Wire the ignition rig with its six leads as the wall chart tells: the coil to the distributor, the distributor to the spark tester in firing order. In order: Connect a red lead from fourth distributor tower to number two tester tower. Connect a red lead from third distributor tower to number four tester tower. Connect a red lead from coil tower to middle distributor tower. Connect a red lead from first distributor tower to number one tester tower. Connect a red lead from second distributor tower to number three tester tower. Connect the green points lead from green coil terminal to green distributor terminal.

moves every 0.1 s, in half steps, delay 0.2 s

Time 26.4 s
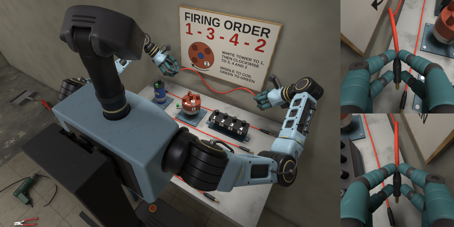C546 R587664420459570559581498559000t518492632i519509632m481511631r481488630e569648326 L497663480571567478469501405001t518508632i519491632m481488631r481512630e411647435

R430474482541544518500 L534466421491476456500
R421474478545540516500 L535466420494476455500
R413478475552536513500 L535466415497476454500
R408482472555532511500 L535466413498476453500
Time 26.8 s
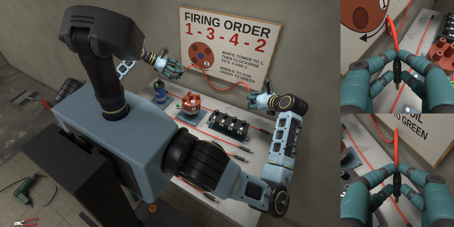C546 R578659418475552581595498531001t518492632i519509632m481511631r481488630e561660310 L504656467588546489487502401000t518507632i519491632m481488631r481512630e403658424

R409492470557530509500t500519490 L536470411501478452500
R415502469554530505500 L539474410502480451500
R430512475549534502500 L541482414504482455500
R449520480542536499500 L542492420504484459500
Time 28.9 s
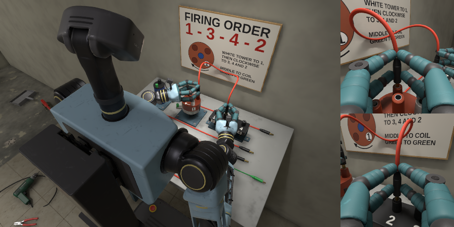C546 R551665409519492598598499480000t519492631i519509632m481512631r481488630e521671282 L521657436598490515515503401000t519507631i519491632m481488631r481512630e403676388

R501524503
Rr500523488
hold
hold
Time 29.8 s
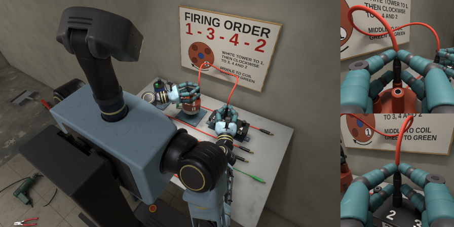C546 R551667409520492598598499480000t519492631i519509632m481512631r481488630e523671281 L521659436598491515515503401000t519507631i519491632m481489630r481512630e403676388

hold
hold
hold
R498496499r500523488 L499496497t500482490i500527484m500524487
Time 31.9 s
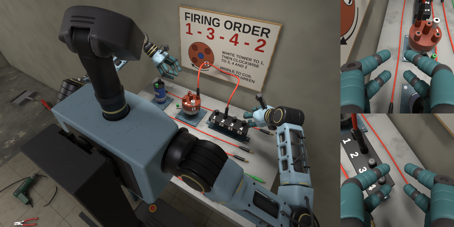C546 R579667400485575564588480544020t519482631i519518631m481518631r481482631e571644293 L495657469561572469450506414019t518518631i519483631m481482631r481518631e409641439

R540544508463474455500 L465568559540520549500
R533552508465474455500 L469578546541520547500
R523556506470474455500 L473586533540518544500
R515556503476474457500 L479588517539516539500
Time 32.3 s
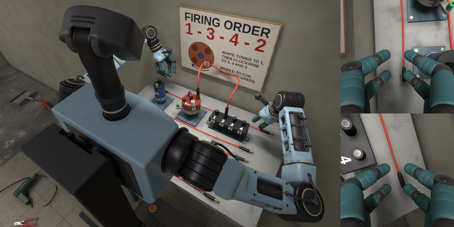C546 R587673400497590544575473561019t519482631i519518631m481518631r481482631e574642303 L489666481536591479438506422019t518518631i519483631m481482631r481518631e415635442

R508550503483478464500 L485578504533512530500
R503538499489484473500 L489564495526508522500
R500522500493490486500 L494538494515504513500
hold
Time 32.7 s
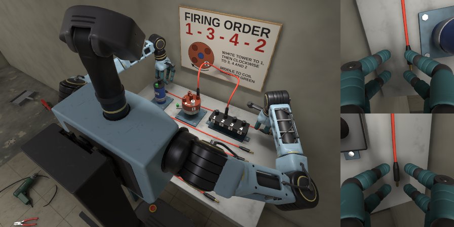C546 R592684401517594529554467577019t519482631i519518631m481518631r481482631e573644310 L484683486510600500428507431019t518518631i519483631m481482631r481518631e417637441

R497502501
hold
hold
hold
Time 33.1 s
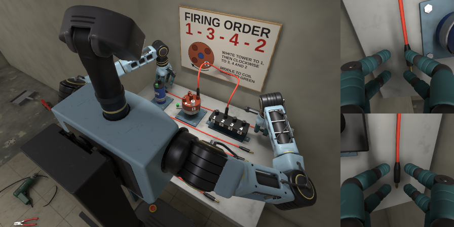C546 R592686401520594527551467580019t519482631i519518631m481518631r481482631e573644310 L483686486506600504427507432019t518518631i519483631m481482631r481518631e417638440

hold
R501492496501502498500t500499500i500501500r500499500 L492494504495490504500r500499500
R504484493 L487490508491480506500
R503486495500504500500 L487488501485472512500
R500494500 L491490489480470515500
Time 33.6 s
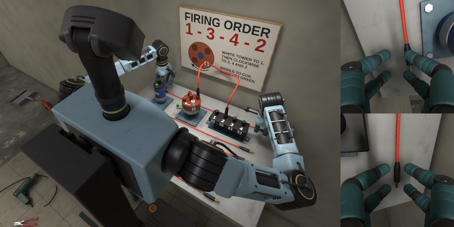C546 R592686401520594527551466579020t519482631i519518631m481518631r481482631e573644310 L483686486504600503429505429019t518518631i519483631m481482631r481518631e417637440

R497506501 L500502476478476514500
R496512499 L506514470481486514500
R496510499 L507514476487494508500
L502508487495498504500
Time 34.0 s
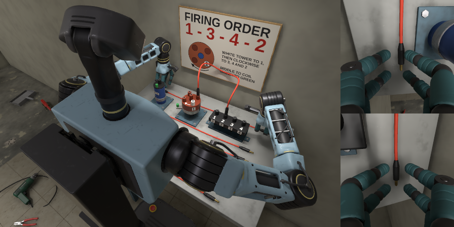C546 R593685401520594527552466578021t519481631i519519631m481518631r481481631e573644310 L482685484497600491442491419019t518518631i519483631m481482631r481517631e423636441

R497500498 L499502494
hold
hold
R502502501498502503500 L498504496501500498500
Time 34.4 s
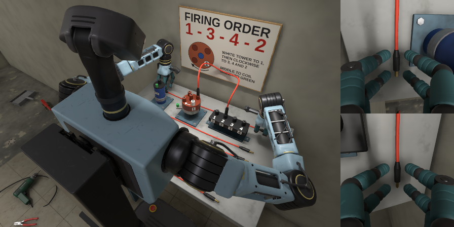C546 R592686401520594527552466578021t519481631i519519631m481518631r481481631e573644310 L482687482494599487444486418019t518518631i519483631m481482631r481517631e426636440

R504504505494502506500 L496512495
R504504508492500509500 L494518494504500498500
R506504509490500508500 L494522494504500498500
R504504508490500508500 L496526495
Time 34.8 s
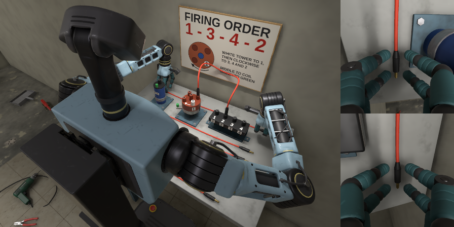C546 R593687401518595525553469579021t519481631i519519631m481518631r481481631e573644311 L482688482495599488444487418019t518518631i519483631m481482631r481517631e425637440

R504506508489500509500 L497526498502500497500
R506514509482500517500 L498522499
R506522509475500522500 L498516499
R503528507475500522500 L500508500506500494500
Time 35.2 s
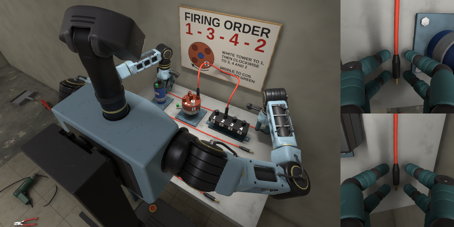C546 R594689403511598516555481581021t519481631i519519631m481518631r481481631e573644320 L482694481496599490444489418019t518518631i519483631m481482631r481517631e423639439

R501528503479498517500 L500504500513500492500e474504499
R497524501488500511500 L500504500514500490500m500500501
R498516499495500504500 L500504500510500492500
L500504500506500494500
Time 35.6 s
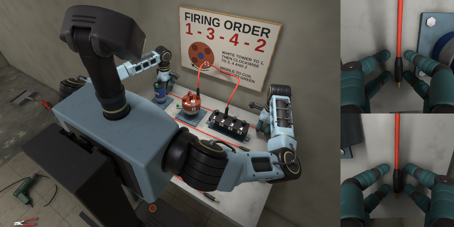C546 R595694404498600503556499583021t519481631i519519631m481518631r481481631e571643330 L482695482500600496443497418019t518518631i519483631m481483630r481517631e419640439

hold
L500504500
Lm500499500
Lr500499500
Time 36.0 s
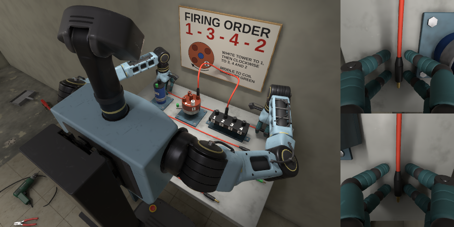C546 R594695404498600502556499583021t519481631i519519631m481518631r481482631e570643330 L482695482502600499443500418019t518518631i519483631m481483631r481518631e418641439

Rt500505500i500496501m500496501r500504501 Lt500494500i500506500m500505500r500494500
R500504500i500496500
R500506500t500505500i500495500m500496500r500504500 L498506499t500494500i500506500m500505500
R500508500t500505500i500494500m500494500r500506500 Lt500494500i500506500m500505500r500494500
Rt500505500m500494500 Lt500494500i500506500m500501500r500499500
Rt500505500i500495500 Lt500494500i500506500
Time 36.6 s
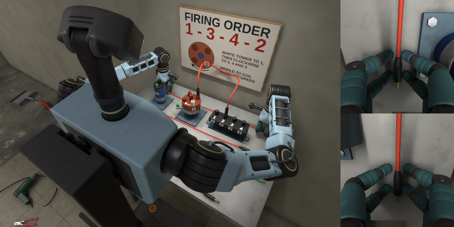C546 R594695404498600502556499583013t519486631i519515631m481515631r481483631e570643331 L482695482502600499443500418008t518512631i519488631m481487631r481515632e418641439

Rt500505500i500495500r500506500 Lt500499499i500506499r500499499
Rt500506500i500495500m500500499r500502500 Lt500495498i500506497m500506498r500494498
Rt500501499i500494499r500502499 Lt500488494i500516492m500516493r500483493
Ri500493499 Lt500481491i500524486m500524488r500475488
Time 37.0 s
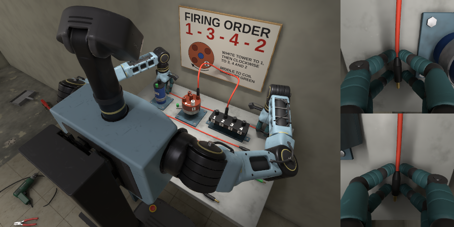C546 R594695404499600501556500583003t519491632i519510632m481511632r481483632e570643331 L482695482503600499443500418003t518510632i519491632m481488631r481515631e418641439

Ri500492499 L500506500t500480490i500527484m500527486r500473486
Rr500501500 Lm500526486
Rt500502499i500492499
Rt500506498i500492496m500495498r500507498
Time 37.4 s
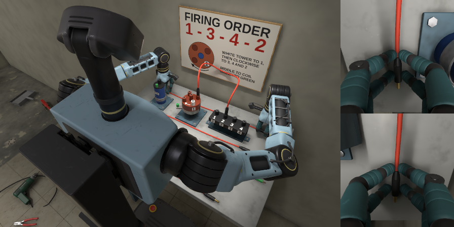C546 R594695404498600502556499583002t519489632i519508632m481511631r481483631e570643331 L482695482503600499443500418001t518509632i519492632m481490631r481513631e418641439

Rt500512494i500483490m500485493r500517493
Rt500518491i500474484m500477488r500525488
Rt500519490i500473483m500477487r500525487
hold
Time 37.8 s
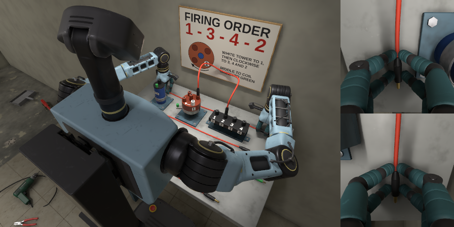C546 R594695404498600502556499583001t518489631i519507632m481510630r481485630e570643331 L482695482503600499443500418001t518509632i519492632m481490631r481513631e418641439

Rt500518491r500524489
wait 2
R498498499500500500500 L498498499
R498488499502502501500 L498486499499500497500
R498466499509502508500 L499466497492498490500
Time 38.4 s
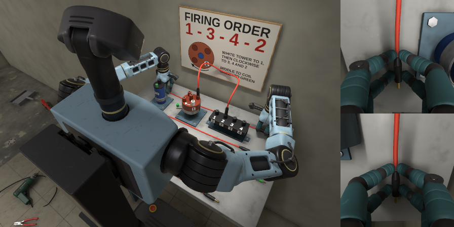C546 R594695404498600502556499583001t518490631i519506631m481509630r481486630e570643330 L482695482503600499443500418001t518509632i519492632m481490631r481513631e418641439

R499444497517504518500r500524488 L501444496487496479500
R496428495523508530500 L504428491481492468500
R495420497529512539500 L508420488475488459500
R492418502535514545500 L518418483469486450500
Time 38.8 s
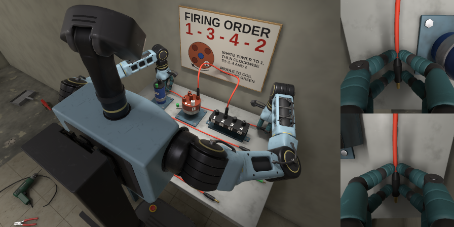C546 R594689404491599509558498581001t518490631i519506631m481509630r481486630e572642327 L483688482511599494445501417001t518509632i519492632m481489631r481513631e414640439

R489420505541514550500 L530420477468484444500
R484424509543516551500 L544424467467482442500
R480432508545516552500 L555426458468482440500
R477452502545516547500 L567430447473484440500
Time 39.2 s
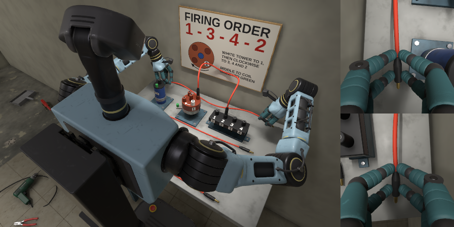C546 R592674406466589532565498576001t518490631i519506631m481509630r481486630e573642323 L488674478541589479453501412001t518509632i519492632m481490631r481513631e409641438

R476472493545516545500 L573434438474486442500e489542473
R473482487542518541500 L566442431479482442500
R468482483544518539500e465552440 L553448429480478441500
R461476479545520537500e454554435 L539456428483474440500
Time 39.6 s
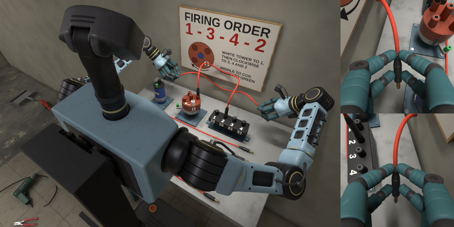C546 R589666407450568554572498569000t518490631i519506631m481509630r481486630e571647317 L499663470568568472461501408001t518509632i519492632m481490631r481513631e407646435

R455472474546520536500e442558436 L529460428485470439500
R447470471547520534500e424566441 L525468427488468439500t500481490
R444476469548518532500 L519474429492466441500
R447488471546516529500 L514484437495466446500
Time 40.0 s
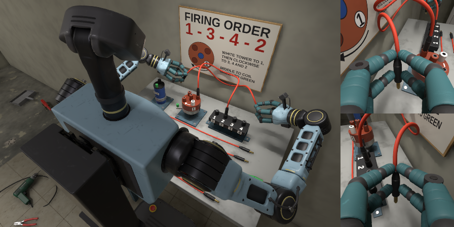C546 R581660403446534577581498558000t518490631i519506631m481509630r481486630e560660303 L508652456593533481479503402000t518508632i519492632m481490631r481513631e398660420

R456502475543514526500 L508492442498468453500
R468512483536510522500 L502506458500470464500
R478516490528506516500 L497514469501474477500
L497512483501484488500
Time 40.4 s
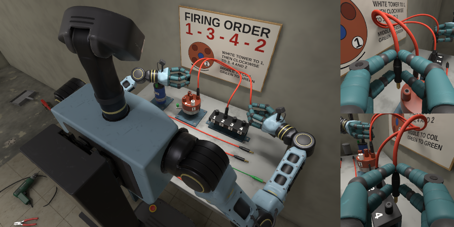C546 R573657399451502587587498549000t519490631i519506631m481509630r481486630e544670298 L511649445600502500500504400000t518508632i519492632m481490631r481513631e395671401

R492506497507500504500
L498502499499498497500
R498500499 L498500499
hold
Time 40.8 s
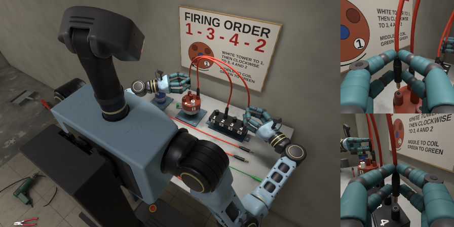C546 R571659398453491588588498547000t519490631i519506631m481509630r481486630e540672299 L511651443599494510510504401000t518508631i519492632m481489631r481513631e395673395

hold
hold
hold
hold
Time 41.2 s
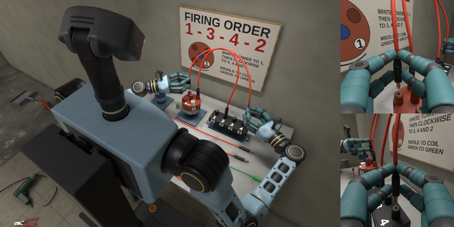C546 R571659398453491588588498547000t519490631i519506631m481509630r481486630e540672299 L511651443599494510510504401000t518508631i519492632m481489631r481513631e395673395

hold
R497508501 L500508500
R497516501 L501516498501500498500
R497520501 L501522498
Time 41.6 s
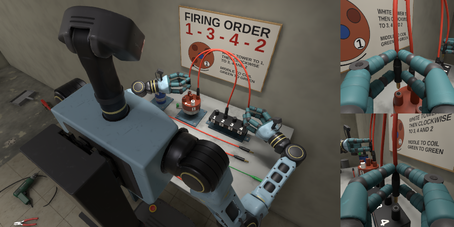C546 R571659398453491588588498547000t519490631i519506631m481509630r481486630e540672299 L511651443599494510510504401000t518508631i519492632m481489631r481513631e395673395

R497520501 L499522497
R497526501498500499500 L498526499
R497532501 L498534499501500503500
R497536501495500497500 L501536498500500507500
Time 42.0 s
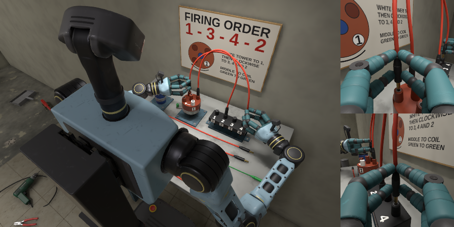C546 R571663398453491588588498547000t519490631i519506631m481509630r481486630e539672299 L511655443599493510510504401000t518508631i519492632m481489631r481513631e396674392

R498536503492500494500 L503536499499500509500
R498528503 L504530501499500509500
R499522504494500498500
hold
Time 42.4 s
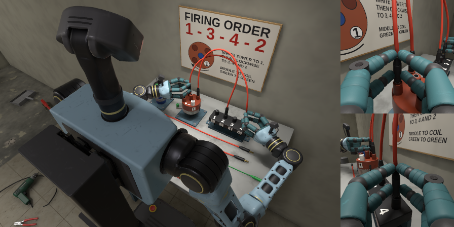C546 R570667398453493588588497547000t519490631i519506631m481510630r481486630e539672300 L511659442599495510510505401000t518508631i519492632m481489631r481512631e396674392

hold
R502506501501500503500 L502506501498502499500
R501494498504500505500 L499494502499502494500
R501492498 L499492502
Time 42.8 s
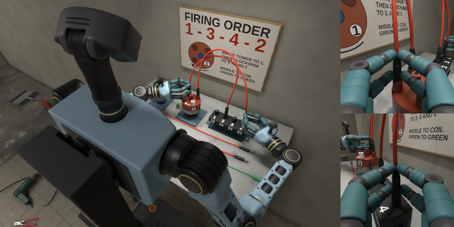C546 R570667398453494588588497547000t519490631i519506631m481510630r481486630e539672300 L511659442599496510511505401000t519508631i519491632m481489631r481512631e396674392

R501492498503500502500
hold
hold
R497496498 L497496498
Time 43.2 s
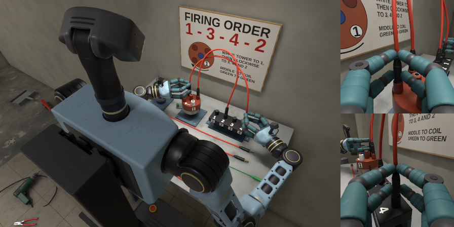C546 R571667398453491588588499547000t519490631i519506631m481509630r481486630e538673300 L511659443599494510510504401000t518508631i519492632m481489631r481512631e396674391

R496498492500500500500t500514493i500478487m500481490r500520491 L493498496t500485492i500522487m500522488r500478489
R503498478t500504497i500493494m500493496r500509496 L477498494t500496497i500508495m500509495r500490496
R514494461t500495500i500507499m500505501r500499500 L457494493t500507499i500495499m500497499r500502500
R525478442t500493500i500511500m500508501r500496501 L435478492t500510500i500491500m500493500r500505500
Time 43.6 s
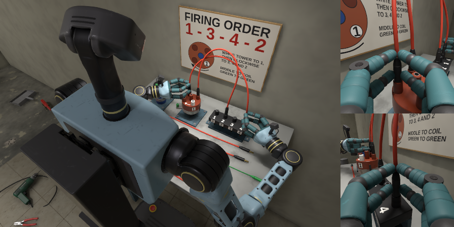C546 R571667398454491588588499547001t519490631i519507631m481510630r481486630e538673299 L511659443599494510510504401000t518508631i519491632m481489631r481512631e396674391

R529466435 L429466491i500489501m500489502
R521470454 L448472494
L475486498m500497500
Lm500499500
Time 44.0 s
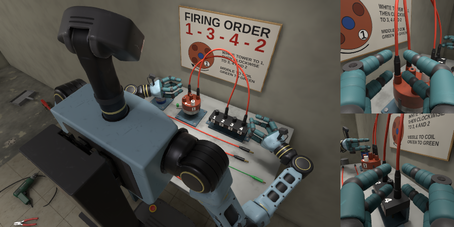C546 R576662387454491588589499546017t518483631i519516631m481516631r481483631e539671294 L499654441599494510510504401018t518517631i519483631m481483631r481516631e387671387

hold
hold
hold
hold
